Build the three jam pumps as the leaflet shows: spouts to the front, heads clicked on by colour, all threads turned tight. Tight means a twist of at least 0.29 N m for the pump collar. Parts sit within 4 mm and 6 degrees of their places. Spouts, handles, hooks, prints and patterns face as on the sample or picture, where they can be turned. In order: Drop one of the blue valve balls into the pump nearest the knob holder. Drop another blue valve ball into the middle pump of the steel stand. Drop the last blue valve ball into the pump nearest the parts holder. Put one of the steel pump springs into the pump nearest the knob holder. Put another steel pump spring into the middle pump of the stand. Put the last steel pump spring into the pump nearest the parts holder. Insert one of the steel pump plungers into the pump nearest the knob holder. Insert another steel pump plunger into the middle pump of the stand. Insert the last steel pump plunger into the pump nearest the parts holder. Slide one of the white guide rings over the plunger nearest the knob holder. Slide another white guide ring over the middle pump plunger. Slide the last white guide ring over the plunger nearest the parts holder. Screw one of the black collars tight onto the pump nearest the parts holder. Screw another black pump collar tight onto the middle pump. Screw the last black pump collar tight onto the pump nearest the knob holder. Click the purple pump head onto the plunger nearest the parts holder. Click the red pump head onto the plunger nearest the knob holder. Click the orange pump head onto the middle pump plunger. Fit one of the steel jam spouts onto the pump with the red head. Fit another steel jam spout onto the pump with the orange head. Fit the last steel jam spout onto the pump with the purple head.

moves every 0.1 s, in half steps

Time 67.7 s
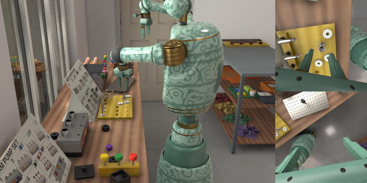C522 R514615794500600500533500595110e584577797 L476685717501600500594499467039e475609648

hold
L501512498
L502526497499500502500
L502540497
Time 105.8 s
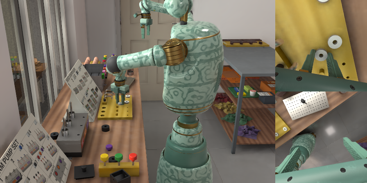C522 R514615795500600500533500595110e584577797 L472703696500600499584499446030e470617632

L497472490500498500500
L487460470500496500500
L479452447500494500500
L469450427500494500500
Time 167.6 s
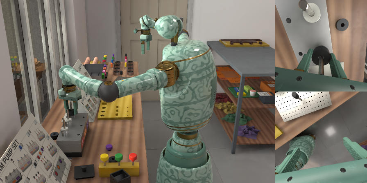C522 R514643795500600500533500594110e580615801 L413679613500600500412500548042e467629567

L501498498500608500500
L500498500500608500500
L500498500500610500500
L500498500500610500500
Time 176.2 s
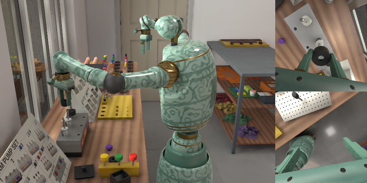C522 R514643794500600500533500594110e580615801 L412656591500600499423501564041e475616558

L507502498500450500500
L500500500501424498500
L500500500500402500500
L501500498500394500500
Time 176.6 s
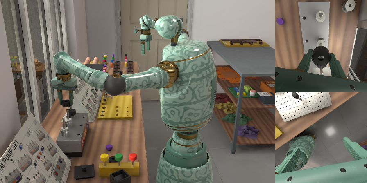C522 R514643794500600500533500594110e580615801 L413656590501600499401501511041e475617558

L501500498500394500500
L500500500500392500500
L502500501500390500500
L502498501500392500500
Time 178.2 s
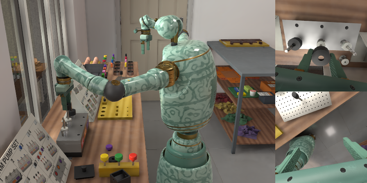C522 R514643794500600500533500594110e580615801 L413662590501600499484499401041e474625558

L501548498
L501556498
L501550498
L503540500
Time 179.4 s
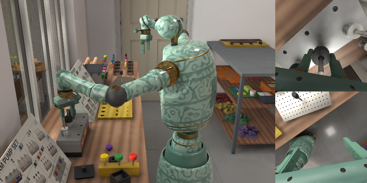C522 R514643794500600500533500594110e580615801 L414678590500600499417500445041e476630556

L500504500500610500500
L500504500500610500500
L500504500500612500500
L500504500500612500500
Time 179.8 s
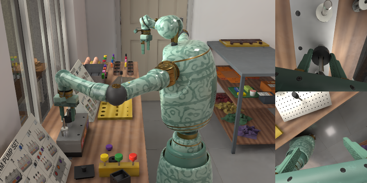C522 R514643794500600500533500594110e580615801 L414678590500600499401500514041e476628556

L500504500500610500500
L500502500500610500500
L500502500500610500500
L500502500500610500500
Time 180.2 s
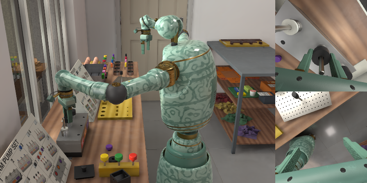C522 R514643794500600500533500594110e580615801 L414678590500600500444501583041e476626556

L500502500500610500500
L500502500500610500500
L500502500500612500500
L500502500500612500500
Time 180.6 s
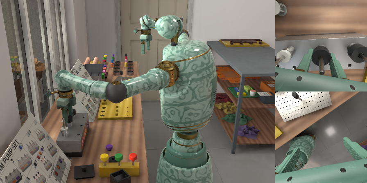C522 R514643794500600500533500594110e580615801 L414678590501600500535500594041e476625556

L500502500499610502500
L500502500499610502500
L500502500500610500500
L500502500500610500500e499484502
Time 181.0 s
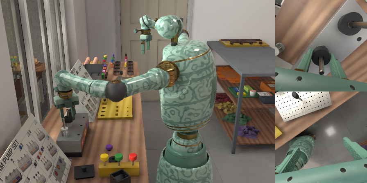C522 R514643794500600500533500594110e580615801 L414678590501600500593499537041e476623556

L500502500499610502500
L500502500499612502500
L500502500500610500500
L500502500500606500500
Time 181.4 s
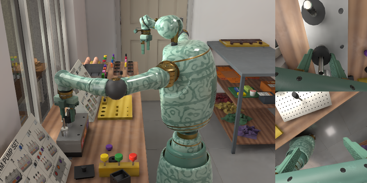C522 R514643794500600500533500594110e580615801 L414678590501600499590499456041e476621556

L500502500499594502500
L500502500500576500500
L500502500500544500500
hold
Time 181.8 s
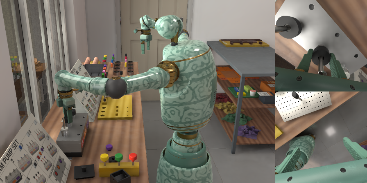C522 R514643794500600500533500594110e580615801 L414678590501600499555499416041e476620556

hold
L500500500500500500512
hold
hold
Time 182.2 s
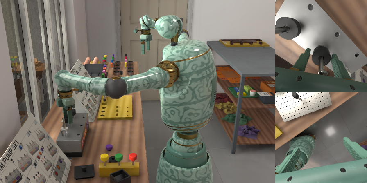C522 R514643794500600500533500594110e580615801 L413678590501600499552499415053e476620556

hold
L501500498500496500500
L501500498500474500500
L500498500499446502500
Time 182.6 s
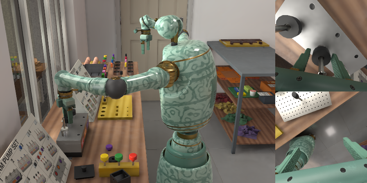C522 R514643794500600500533500594110e580615801 L414679590501600499560499420053e476620556

L500498500499418502500
L502498501502400501500
L501500498502392501500
L501500498500392500500
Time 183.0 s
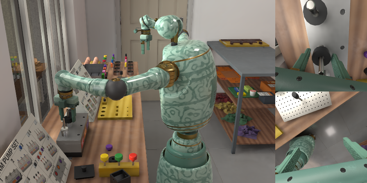C522 R514643794500600500533500594110e580615801 L413678590500600499598500479053e476622556

L501500498500392500500
L500498500500392500500
L502498501500390500500
L502498501500390500500
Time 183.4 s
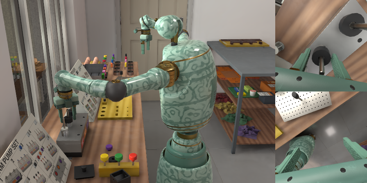C522 R514643794500600500533500594110e580615801 L413678590501600499587500549053e476623556

L501500498500392500500
L501500498500392500500
L500498500499392502500
L502498501499390502500e501502498
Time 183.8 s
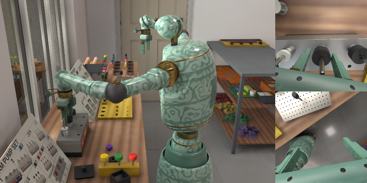C522 R514643794500600500533500594110e580615801 L413678590501600499512501599053e476625556

L502500501500390500500
L500500500500392500500
L501498498500392500500
L503498500500392500500
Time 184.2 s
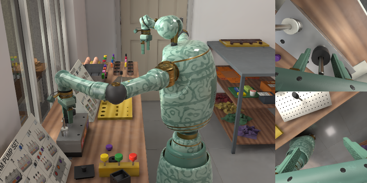C522 R514643794500600500533500594110e580615801 L413678590501600499434501575053e476626556

L502500501500392500500
L500500500500392500500
L501498498500390500500
L501498498500394500500
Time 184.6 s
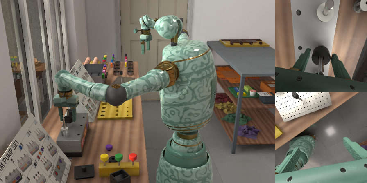C522 R514643794500600500533500594110e580615801 L413678590501600499401501512053e476629556

L500500500500410500500
L500500500500432500500
L502500501500462500500
hold
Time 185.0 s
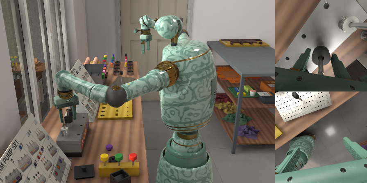C522 R514643794500600500533500594110e580615801 L413678590501600499412500453053e476630556

hold
hold
L501498498500502500480
hold
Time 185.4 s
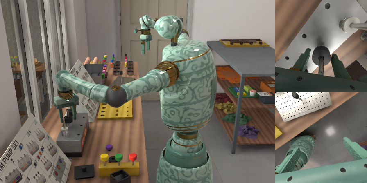C522 R514643794500600500533500594110e580615801 L414678590501600499413500451053e476630556

L500498500500500500500
hold
L502500501500524500500
L502500501500568500500
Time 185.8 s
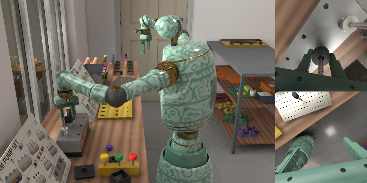C522 R514643794500600500533500594110e580615801 L414678590501600499409500458041e476630556

L502500501500600500500
L502500501500608500500
L502498501500608500500
L502498501500608500500
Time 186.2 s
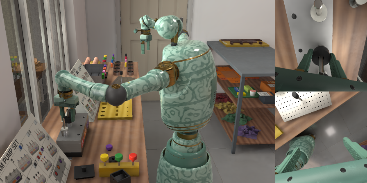C522 R514643794500600500533499594110e580615801 L414678590501600499406501535041e476628556

L502498501500610500500
L502498501500610500500e501484498
L502498501500608500500
L502498501500608500500
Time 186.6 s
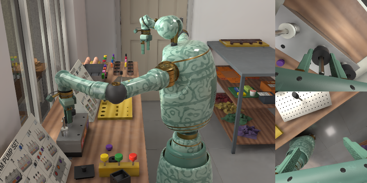C522 R514643794500600500533500594110e580615801 L414678590501600499463501593041e476625556

L502498501500610500500
L502498501500610500500
L502498501500608500500
L500498500500608500500
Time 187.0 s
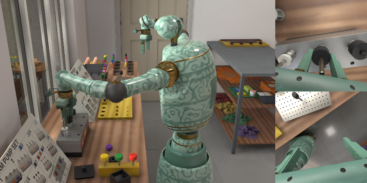C522 R514643794500600500533499594110e580615801 L414678590500600499544501590041e476624555

L500498500500610500500
L500498500500610500500
L500498500500608500500
L500498500500608500500
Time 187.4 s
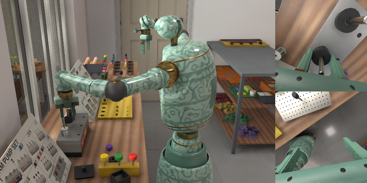C522 R514643794500600500533500594110e580615801 L414679590500600499596500527041e476623555

L500498500500610500500
L500498500500610500500
L500498500500608500500
L500498500500608500500
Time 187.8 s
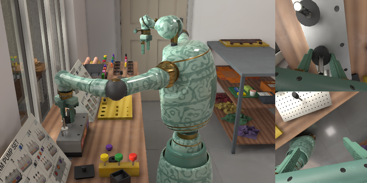C522 R514643794500600500533500594110e580615801 L414679590501600500590499456041e476622556

L500498500500610500500
L500496500500608500500
L500496500500584500500
L500496500500540500500
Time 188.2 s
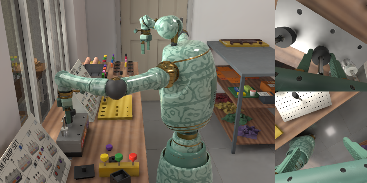C522 R514643794500600500533500594110e580615801 L414679590501600500525500403041e476620556

hold
hold
L500496500500500500512
hold
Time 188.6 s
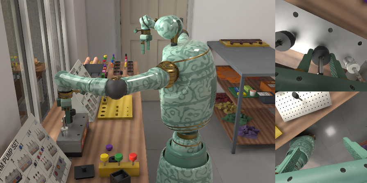C522 R514643794500600500533500594110e580615801 L414679590501600500520500402043e476620556

hold
hold
L501500498500490500500
L503500500500452500500e500496500
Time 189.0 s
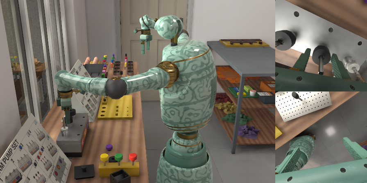C522 R514643794500600500533500594110e580615801 L413678590501600500523500403053e476620556

L503500500500412500500
L501500498500396500500
L501500498500392500500
L500500500500390500500
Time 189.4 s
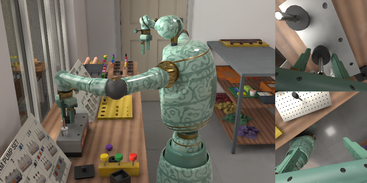C522 R514643794500600500533500594110e580615801 L414679590501600500582499443053e476621556

L502500501500390500500
L502498501500392500500
L500498500500392500500
L501500498500392500500
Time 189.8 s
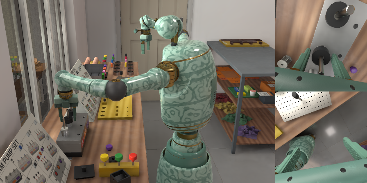C522 R514643794500600500533500594110e580615801 L413678590501600500597499523053e476623556

L501500498500392500500
L500498500500390500500
L502500501500390500500
L502500501500392500500
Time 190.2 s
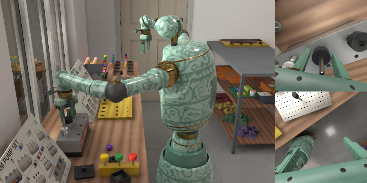C522 R514643794500600500533500594110e580615801 L414679590501600500548500588053e476625556

L501498498500392500500
L501498498499392502500
L502500501500390500500e500500500
L500500500500390500500
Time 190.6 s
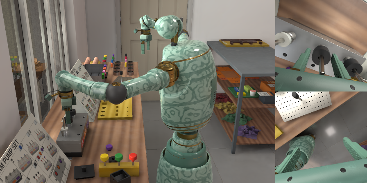C522 R514643794500600500533500594110e580615801 L414679590500600500466500594053e477626555

L500500500500392500500
L503500500500392500500
L500498500500392500500
L500498500500392500500
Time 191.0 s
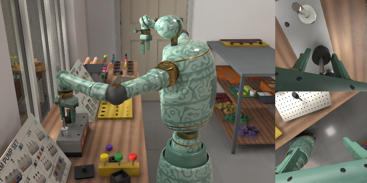C522 R514643794500600500533500594110e580615801 L414679590500600499408500539053e476627555

L503500500501390498500
L501500498500392500500
L500500500498398499500
L502500501500438500500
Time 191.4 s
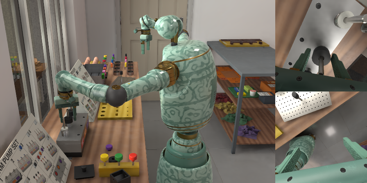C522 R514643794500600500533500594110e580615801 L414679590501600499409500459053e476630556

L500500500500480500500
L501498498
L501498498500500500500
hold
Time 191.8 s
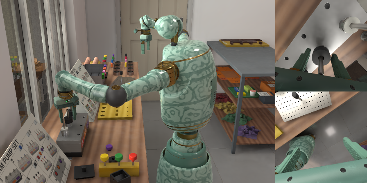C522 R514643794500600500533500594110e580615801 L414679590501600499413500451053e476630556

L502500501500500500481
hold
hold
hold
